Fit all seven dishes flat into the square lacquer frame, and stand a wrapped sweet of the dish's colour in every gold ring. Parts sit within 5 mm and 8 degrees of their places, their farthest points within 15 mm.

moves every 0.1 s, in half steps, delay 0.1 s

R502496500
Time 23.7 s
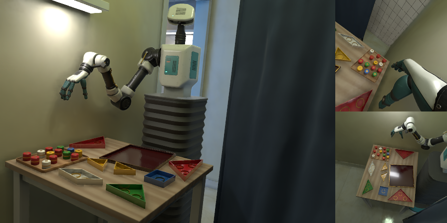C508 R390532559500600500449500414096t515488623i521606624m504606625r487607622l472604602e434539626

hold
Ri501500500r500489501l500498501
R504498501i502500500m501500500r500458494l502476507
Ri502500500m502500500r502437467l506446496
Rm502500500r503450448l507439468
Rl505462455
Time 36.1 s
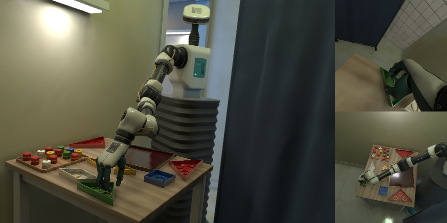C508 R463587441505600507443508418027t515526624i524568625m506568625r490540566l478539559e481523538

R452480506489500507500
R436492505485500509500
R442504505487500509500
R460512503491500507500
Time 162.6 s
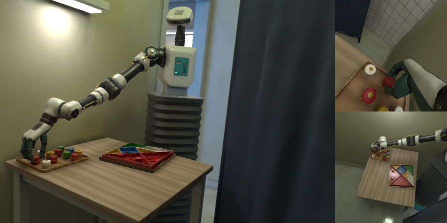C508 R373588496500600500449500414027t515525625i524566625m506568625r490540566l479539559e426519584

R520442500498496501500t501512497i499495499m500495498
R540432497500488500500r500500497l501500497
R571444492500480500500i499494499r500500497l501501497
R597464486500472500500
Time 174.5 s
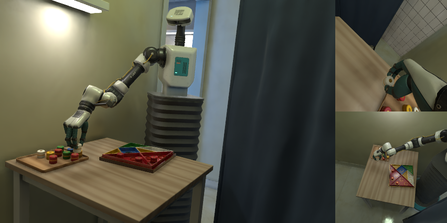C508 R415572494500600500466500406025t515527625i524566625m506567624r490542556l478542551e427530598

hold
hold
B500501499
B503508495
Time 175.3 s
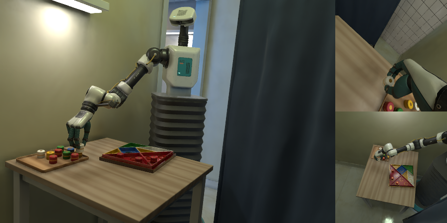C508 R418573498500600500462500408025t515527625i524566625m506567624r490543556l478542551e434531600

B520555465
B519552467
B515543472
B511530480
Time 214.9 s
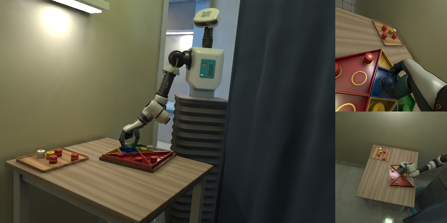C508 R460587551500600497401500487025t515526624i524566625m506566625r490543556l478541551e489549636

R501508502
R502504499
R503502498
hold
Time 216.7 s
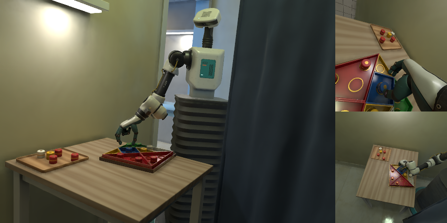C508 R455580550500600497401500487047t515516624i524578625m506577625r490540561l479539556e481546634

R406484470503498501500r500500502
R416490473503500501500r500500502
R437496480503500501500r500500502l501500502
R462496487r500500502
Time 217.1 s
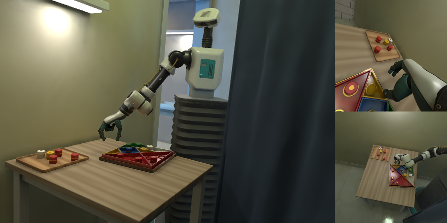C508 R436576544500600499401500486047t515516624i524578625m506577625r490540564l478539557e463536629

R481496494
Rl500500501
hold
hold
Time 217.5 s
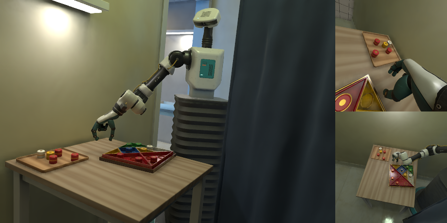C508 R430576542500600500401500486047t515516624i524578625m506577625r490540566l479539560e459533627

hold
hold
R504498502
hold
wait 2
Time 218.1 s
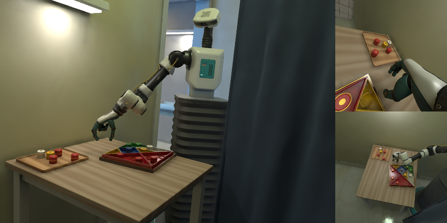C508 R430576542500600500401500486047t515516624i524578625m506577625r490540566l479539560e459533627

B501496500
B504486501
B508473502
B510464503
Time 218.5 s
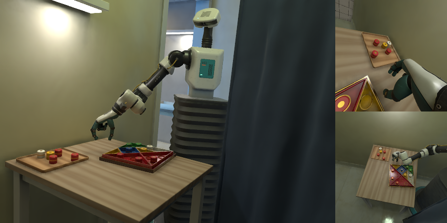C508 R426575541499600500401499486047t515516624i524578625m506577625r490540566l479539560e454533625

R491504494 B511462503
B509468503
B505481502
hold
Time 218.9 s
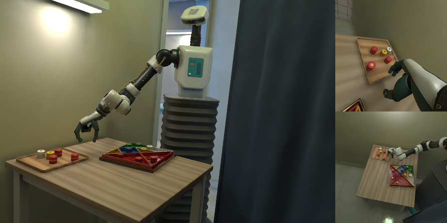C508 R411577534500600500401500485047t515516624i524578625m506577625r490540566l479539560e443533620

hold
hold
hold
hold
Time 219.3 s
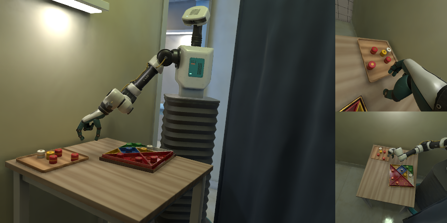C508 R415575535499600500401499485047t515516624i524578625m506577625r490540566l479539560e442533620

hold
hold
hold
hold
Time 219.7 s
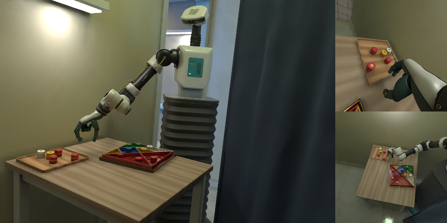C508 R413576534500600500401500485047t515516624i524578625m506577625r490540566l479539560e442533619

hold
R489496495
R473498492500498500500
R451498485
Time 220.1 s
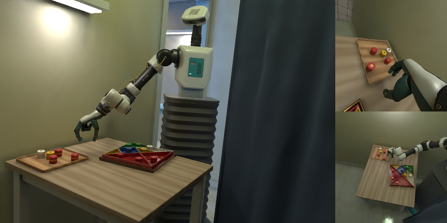C508 R412576534500600500401500485047t515516624i524578625m506577625r490540566l479539560e441533619

R436498481500496500500
R422498473500494500500
R413504472
R420516475498496501500
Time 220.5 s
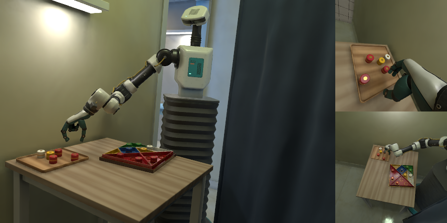C508 R394577528500600500402500482047t515516624i524578625m506577625r490540566l479539560e436527613

R433526480498496501500
R458528488
R478524493
R496516498
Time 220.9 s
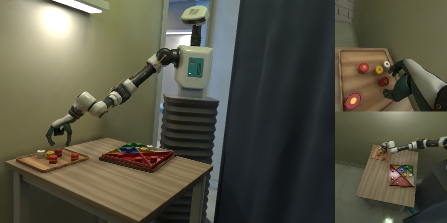C508 R384582525500600500402500480047t515516624i524578625m506577625r490540566l479539560e437527608

hold
R503498501
hold
hold
hold
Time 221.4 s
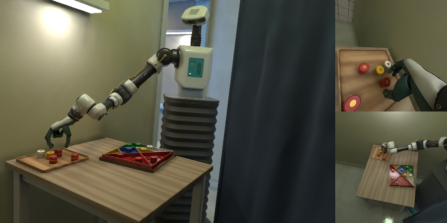C508 R384584525500600500402500480047t515516624i524578625m506577625r490540566l479539560e439528606

hold
hold
R501494502
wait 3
R501512502500498500500t500505500i500495500m500495500
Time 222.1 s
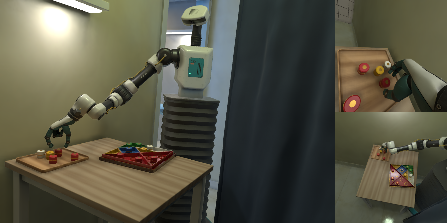C508 R384584525500600500402500480047t515516624i524578625m506577625r490540566l479539560e438528606

R499526503
R501528502t500505500m500495500
R502516499t500504500i500496500m500495500
Rt500504500i500496500m500495500
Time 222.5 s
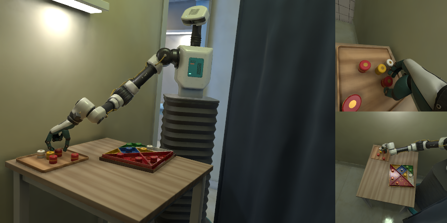C508 R383589525500600500402500479037t515521624i524573625m506572625r490540566l479539560e440529605

Rt500504500i500496500m500495500
Rt500504500i500496500m500495500
Rt500505500i500496500m500495500
R502494503t500500499i500496500m501500500
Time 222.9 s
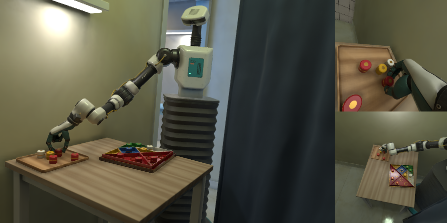C508 R383589525500600500402500479028t515525625i524568625m506567625r490540566l479539560e441529605

R501490502i500496501m500501500
R503480501t500505499i499500500m500497499
R506464501502498499500t501511498i499499499m500495498r500500498l500501498
R518446502502494499500t501510499m500496499r500500497l501500497
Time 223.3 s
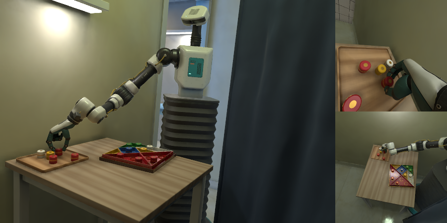C508 R383587525500600500402500479027t515525624i524566626m506566625r490540566l479539560e440529605

R536436500500490500500i499497499m500495499l501500497
R568444500500482500500i499496499r500500497l501500497
R594464499500474500500t500509498i499495499m500494498r500500497
R610480498500468500500t500511498m500493498l500500498
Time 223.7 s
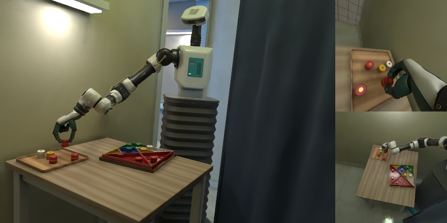C508 R393576525500600500405500469026t515526625i523567625m506566626r491540562l479539556e435526612

R613490499500466500500t500512497i500495499m500493497r500500497l500500498
R611496500502466499500l500500498
R612498501502464499500r499501497l500501498
R612498504502464499500
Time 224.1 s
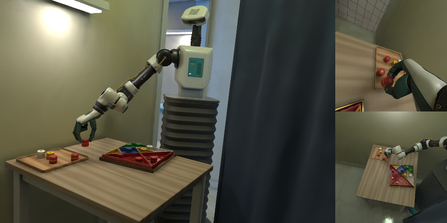C508 R416575525500600500415500447025t515526624i524566625m507566625r491540559l479539553e438530619

R608498506499464498500
R608500509499462498500r500501499l500501499
R604498511500462500500
R601498514500462500500
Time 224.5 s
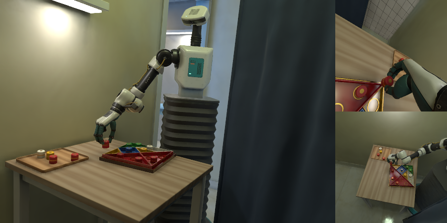C508 R439575527500600500432500426025t515526624i524566625m507566625r490541557l478541552e449539624

R595498515502462499500r500501499l500501499
R592502518501462497500
R587508518499464498500
R577526518500468500500
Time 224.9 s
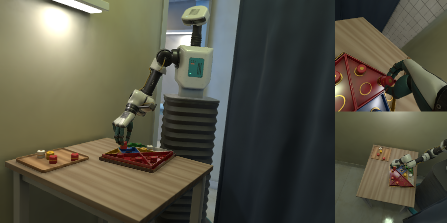C508 R458575530500600500455500411025t515526624i524566625m507566625r490542556l478542551e463546629

R562542513500474500500
R536546507500484500500
R514538503
R500522500
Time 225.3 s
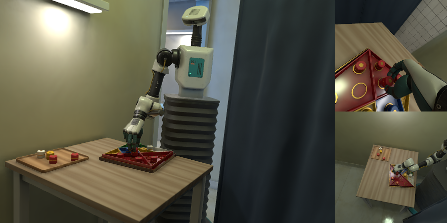C508 R469584532499600500470500405025t515526624i524566625m507566625r490542556l478542551e477550634

hold
R502498499
hold
hold
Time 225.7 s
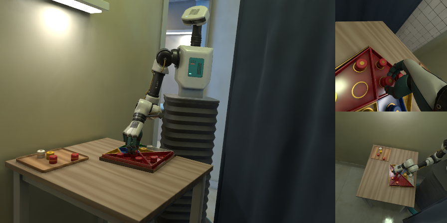C508 R469586533500600500470500405025t515526624i524566625m507566625r490542556l478542551e477550635

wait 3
R502498499
R501498497
hold
R502498499
hold
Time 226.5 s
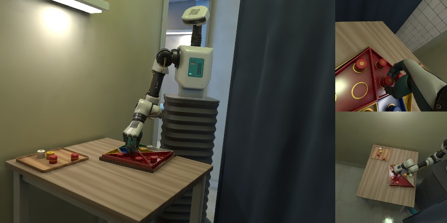C508 R469586532500600500470500405025t515526624i524566625m507566625r490542556l478542551e477550635

hold
R502502499
R503506498500502500500
R503508498
R503510498
hold
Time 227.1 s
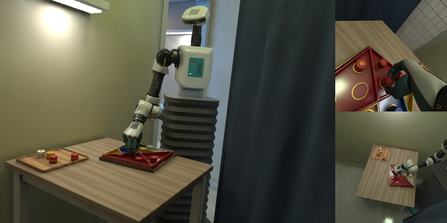C508 R469587532500600500469500405025t515526624i524566625m507566625r490542556l478542551e478550634

R504502499
hold
hold
hold
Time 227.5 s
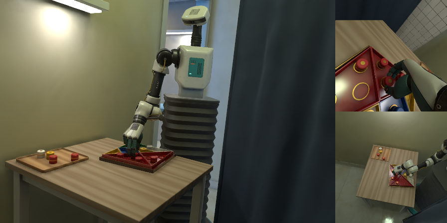C508 R469588532500600500469500405025t515526624i524566625m507565625r490542556l478542551e479550634

R503498501t501506499i500498499m500497499
Rt500501500i500501500m500499500
Rt500498500i500502500m500502500
R502496499t500496500i500504500m500504500
R502482499t500490500i500510500m500511500r500499502l500499501
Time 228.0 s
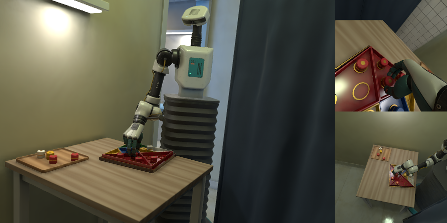C508 R469588532500600500469500405028t515524625i524567625m507567625r490542556l478542551e479550634

R495466496m500511500r500498506l501497503
R470460481500504500500t500495500m500507500r500500505l500499504
R441462467502510499500r500499503l500499503
R416472455502512499500r500500502l501499505
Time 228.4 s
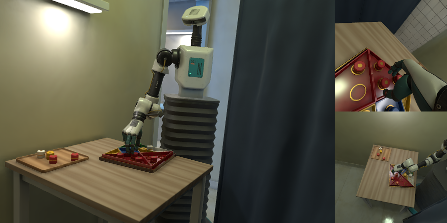C508 R467583531500600500468500405047t515516625i524577625m507578625r490541561l478540554e474549632

R404484451500514500500r500500502
R401492454498516501500r500500502l501500504
R399494458498516501500r500500502
R398496463500514500500r500500502
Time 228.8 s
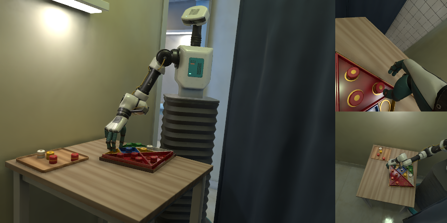C508 R444580520500600500457501410047t515516625i524577625m507578625r490541563l479539559e451540621

R395496467500516500500r500500502
R394498475499516503500
R392498484499516503500
R391498489500516500500
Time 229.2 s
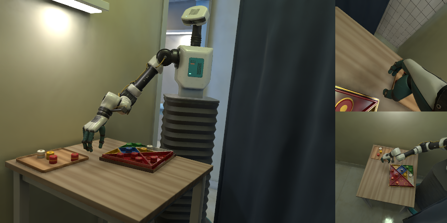C508 R425580514501600501448501414047t515516625i524577625m507578625r490541565l479539560e443534616

R389496493500514500500
R391496499498514501500
R391500504499516503500
R399506508499514503500
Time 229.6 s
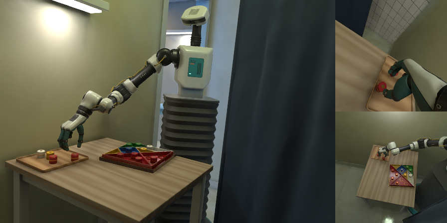C508 R401580512501600501440501420047t515516625i524577625m507578625r490541566l479539560e436526610

R411512507498512501500
R435518508498508501500
R462520504501506502500
R485512503
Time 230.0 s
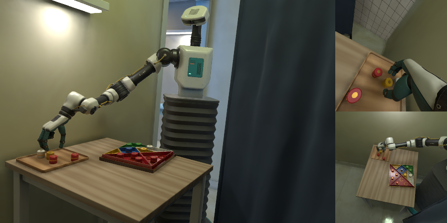C508 R382583514501600500433501426047t515516625i524577625m507578625r490541566l479539560e435523604

R498502501
hold
hold
hold
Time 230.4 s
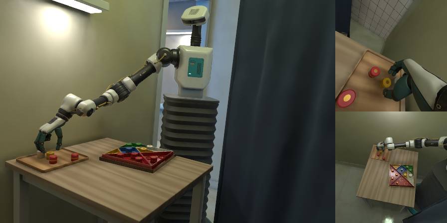C508 R379585514500600501432501427047t515516625i524577625m507578625r490541566l479539560e436523601

hold
hold
R504494502
hold
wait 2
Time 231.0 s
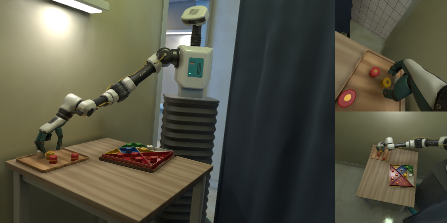C508 R380585514500600501432501427047t515516625i524577625m507578625r490541566l479539560e436523601

R502508503498500501500t500506500i499495500m499495500
R501520504
R502522506t500506500i500495500m500495500
R501512502t500505500i500496500m500495500
Rt500505500i500496500m500495500
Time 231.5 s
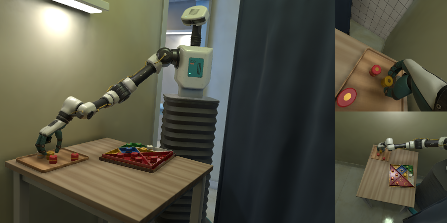C508 R379589514500600500432500427036t515521625i523572625m506573625r490541566l479539560e437524601

Rt500505499i500496500m500495500
Rt500505499i500496500m500495500
Rt500501500i500495500m500495500
Rt500503500i500499500m500499500
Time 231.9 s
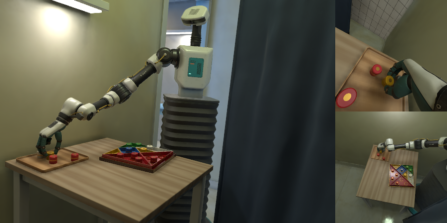C508 R379590514500600500432500427027t515526624i524568625m506567626r490541566l479539560e438525600

R504490502t500508498i500498499m500498498r500500499l500500498
R504476502t501513497i499497499m500497498r500500497
R504460502m500496498l501500497
R520442501500502500500t501511497i499494498m500494498r500500497
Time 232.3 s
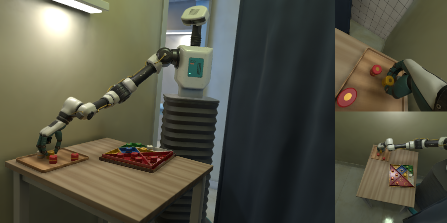C508 R379588514500600500432500427026t515527624i524568625m506567625r490541564l479539558e437524601

R544434501r500500497l501500497
R576444502500504500500
R600466505499506498500i499494499r500500497l500500498
R613484510499506498500l500500498
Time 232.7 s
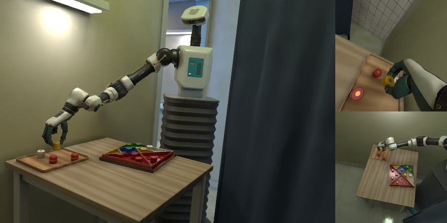C508 R388577514499600500431500428025t515527624i524567625m506567625r490540561l479539555e432522609

R615494516500506500500r500501497l500500498
R614498526502506499500
R608498535502506499500l500501498
R605498547502506499500r499501499
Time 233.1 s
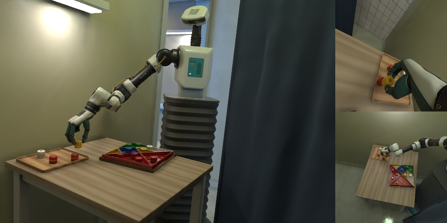C508 R411575518500600499427499431025t515527624i524567625m506567625r491541558l479539553e436528616

R600500555500506500500
R596504563500506500500
R592510568r500501499l500501499
R580524561502504499500
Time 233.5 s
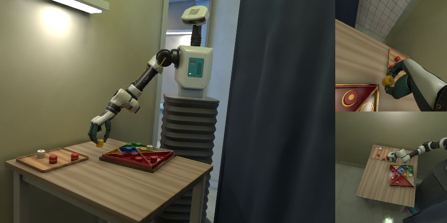C508 R432575529499600499424499435025t515527624i524567625m506567625r490542557l479540551e446536626

R564540551
R536546529502502499500
R514540510
R502524499
